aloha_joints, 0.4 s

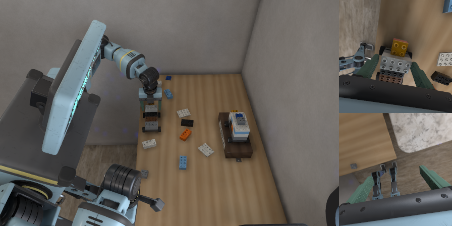R joints 150 52 -91 125 -62 98 -106, 377 -211 295, 0 0 -100, 0 -100 0, 110. L joints 120 92 -100 127 -96 82 -48, 352 430 73, -1 0 -100, 99 10 -1, 76. Torso joints 362. Base. Camera 502 -498 1066, -4 67 -74, 100 6 0
[2.093, 1.601, -1.746, 2.224, -1.673, 1.431, -0.841, 0.69, 2.626, 0.905, -1.593, 2.174, -1.078, 1.705, -1.842, 1.00, 0.362, 0.000, 0.000, 0.000]

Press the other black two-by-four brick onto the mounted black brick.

[2.142, 1.584, -1.657, 2.215, -1.590, 1.541, -0.856, 0.69, 2.624, 0.905, -1.594, 2.173, -1.080, 1.704, -1.843, 1.00, 0.362, 0.000, 0.000, 0.000]
